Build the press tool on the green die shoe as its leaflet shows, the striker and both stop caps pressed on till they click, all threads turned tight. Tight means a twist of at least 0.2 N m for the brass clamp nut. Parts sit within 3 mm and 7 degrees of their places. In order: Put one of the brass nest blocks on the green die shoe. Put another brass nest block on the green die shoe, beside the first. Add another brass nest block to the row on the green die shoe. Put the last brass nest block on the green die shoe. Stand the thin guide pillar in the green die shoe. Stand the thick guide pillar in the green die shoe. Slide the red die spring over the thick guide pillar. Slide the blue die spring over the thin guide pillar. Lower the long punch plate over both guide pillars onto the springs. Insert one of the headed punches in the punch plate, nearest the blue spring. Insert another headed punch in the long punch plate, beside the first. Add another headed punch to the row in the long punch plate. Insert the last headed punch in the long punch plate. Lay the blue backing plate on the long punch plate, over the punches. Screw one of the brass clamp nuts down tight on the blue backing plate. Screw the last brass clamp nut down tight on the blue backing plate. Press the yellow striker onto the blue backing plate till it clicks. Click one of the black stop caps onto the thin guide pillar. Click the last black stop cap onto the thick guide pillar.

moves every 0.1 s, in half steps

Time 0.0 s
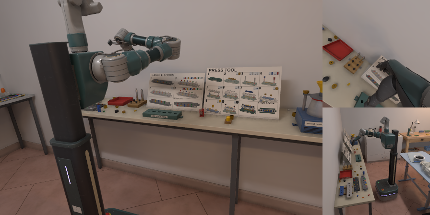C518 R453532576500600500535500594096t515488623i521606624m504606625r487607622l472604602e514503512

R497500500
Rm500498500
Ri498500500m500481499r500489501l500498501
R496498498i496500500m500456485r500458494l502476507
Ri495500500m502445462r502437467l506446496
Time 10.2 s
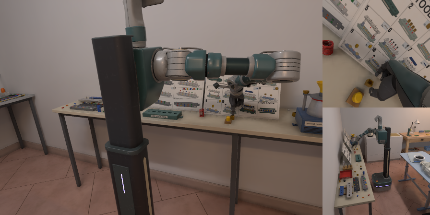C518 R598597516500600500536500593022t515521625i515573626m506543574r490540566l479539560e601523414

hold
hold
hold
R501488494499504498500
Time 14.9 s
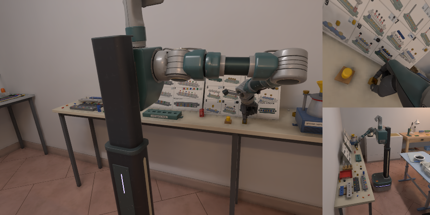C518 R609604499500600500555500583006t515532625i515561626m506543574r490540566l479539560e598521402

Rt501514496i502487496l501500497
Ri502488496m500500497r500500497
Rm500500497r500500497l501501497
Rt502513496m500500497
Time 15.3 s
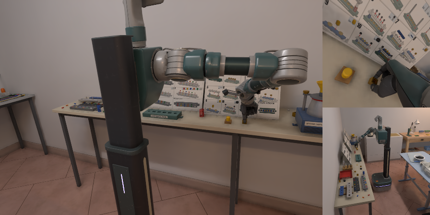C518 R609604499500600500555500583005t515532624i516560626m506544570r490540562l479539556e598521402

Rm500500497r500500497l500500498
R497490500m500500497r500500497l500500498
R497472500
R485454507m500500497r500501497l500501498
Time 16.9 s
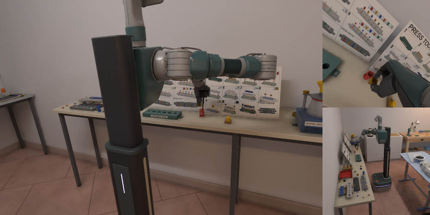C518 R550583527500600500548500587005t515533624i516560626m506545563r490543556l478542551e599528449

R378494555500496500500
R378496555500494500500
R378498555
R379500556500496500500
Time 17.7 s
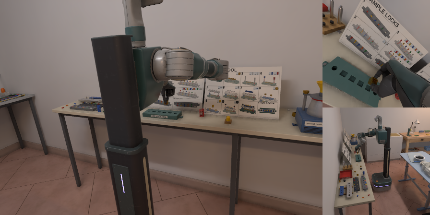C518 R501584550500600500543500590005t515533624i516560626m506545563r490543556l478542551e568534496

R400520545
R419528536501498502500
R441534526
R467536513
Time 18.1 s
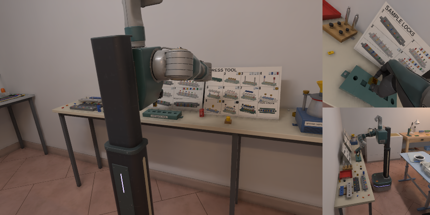C518 R486588557500600499542500591005t515533624i516560626m506545563r490543556l478542551e552537504

R485532504
R497522500
R499510498
hold
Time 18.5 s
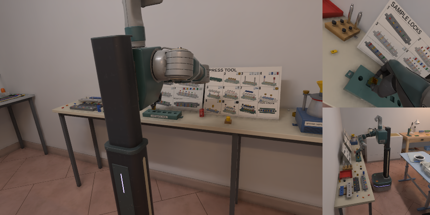C518 R483594558500600500542500591005t515533624i516560626m506545563r490543556l478542551e550539505

hold
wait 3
R500500497
hold
hold
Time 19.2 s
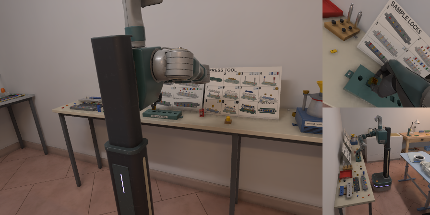C518 R483594558499600500542500591005t515533624i516560626m506545563r490543556l478542551e550539504

R499498498
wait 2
R498500497500500497500
R496504495502498496500
R496508495t503512497
R498510497
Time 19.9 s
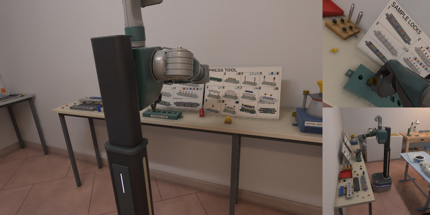C518 R483595557501600501541499591005t515533624i516560626m506545563r490543556l478542551e550539505

R498510497
R499508498
R499508498e500512497
R499508498
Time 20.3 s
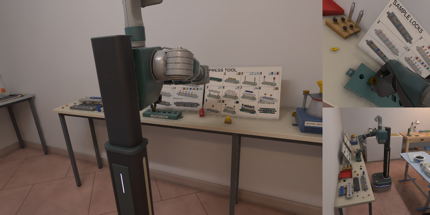C518 R483597557501600501541499591005t517532625i516560626m506545563r490543556l478542551e550541504

R499508498
R499508498t500512496
R499510498
R499508498
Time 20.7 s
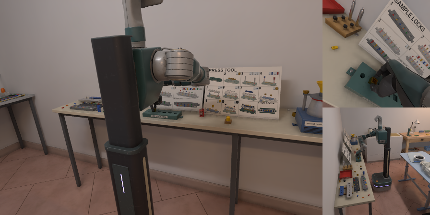C518 R483599557501600501541499591005t516532624i516560626m506545563r490543556l478542551e550542504

R497506500
R497504500
hold
R499504498
hold
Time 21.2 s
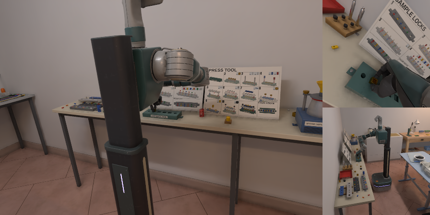C518 R483600557501600501541499591005t515532624i516560626m506545563r490543556l478542551e549542504

R499500498
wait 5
Rt502510497i502489496
Rt501504499i501496499
Rt500499500i500501500
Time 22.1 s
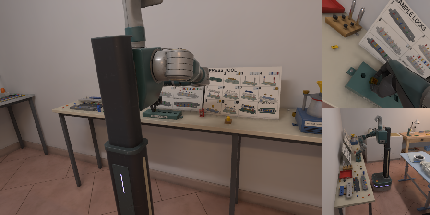C518 R483600557501600501541499591006t515532624i516561626m506545563r490543556l478542551e549542504

hold
Rt500498500i499502500
Rt500498500i499502500
Rt500495500i500505500m500500501
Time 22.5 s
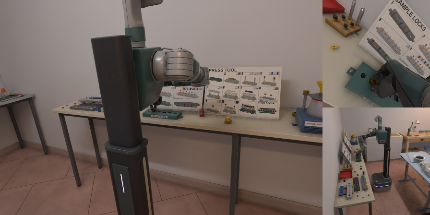C518 R483600557501600501541499591009t515530624i516563626m506545563r490543556l478542551e549542504

Rt500489500i500511500m500500502r500499502l500499501
Rt500488500i500511499m500499507r500498506l501498505
Rt500490500i499506500m500500506r500498504l500498504
R499498498t500493500i499500500m500500506r500498507l501498504
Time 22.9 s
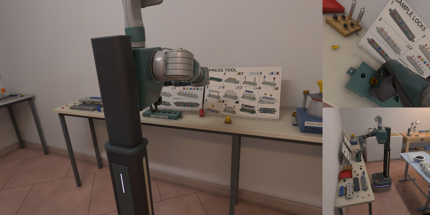C518 R483600557501600501541499591025t515519624i515574625m506544568r490541560l478540555e549542504

Rt500496500m500500505r500499505l501499505
R499496498t500499500m500500502l501500504
R499484498t500505500i500499500m500500502r500500502
R499466498500502500500m500500502r500500501
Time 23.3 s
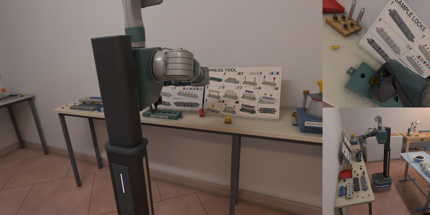C518 R483599557501600501541499591026t515517624i515572626m506544572r490540565l479539559e550542504

R504448495500522500500m500500502e491472512
R509438488500548500500t500502500m500500501e477450523
R518436481500572500500e470440526
R526444475500584500500e468460520
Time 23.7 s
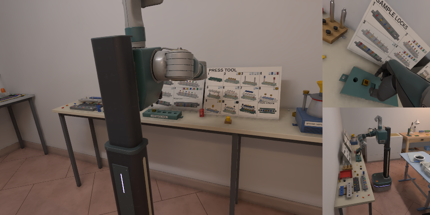C518 R484589556501600501559499580022t515521624i515572626m506544574r490540566l479539559e546533508

R534454469500588500500e471472515
R536464465500590500500e477442516
R537468463500590500500e481414515
R539472465500590500500
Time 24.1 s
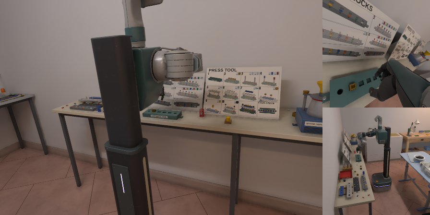C518 R492580549500600501597500525022t515521624i515572626m506544574r490540566l479539559e542522511

R539476465498590501500
R539480462498590501500
R539480462497590500500e517454492
R540484461497590500500e529470488
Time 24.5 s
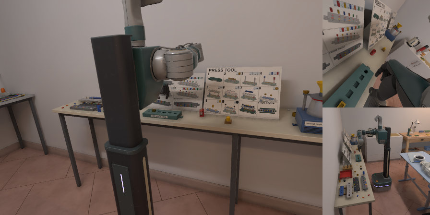C518 R500575542500600500593500465022t515521624i515572626m506544574r490540566l479539559e544512510

R542484462500590500500e533460484
R543484461500590500500e538442478
R544486458500590500500e551448471
R545488457498588501500e566474464
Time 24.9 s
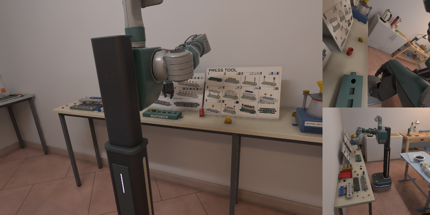C518 R508572534500600501556500417022t515521624i515572626m506544574r490540566l479539559e551502506

R544490458498582501500
R542492460500574500500
R536492465500562500500
R531494468500550500500
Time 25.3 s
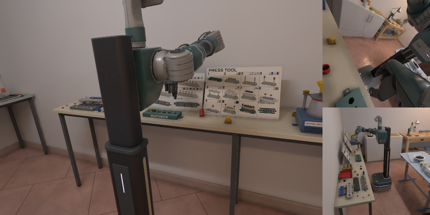C518 R517571526500600500507500400022t515521624i515572626m506544574r490540566l479539559e566501497

R523496474498532501500
R517498479498518501500
R509498488
hold
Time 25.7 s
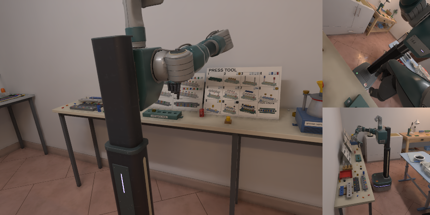C518 R521570522500600500491500400022t515521624i515572626m506544574r490540566l479539559e572501492

hold
hold
R499494498e500492500
R499480498e500478500
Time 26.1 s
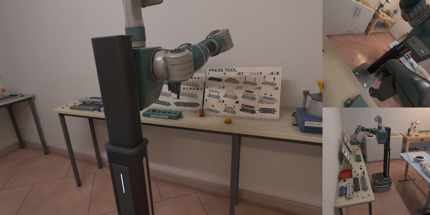C518 R521569522500600500492500400022t515521624i515572626m506544574r490540566l479539559e572500492

R497462500e500462500
R496450498e500452500
R496440498e499446498
R497446500e500454497
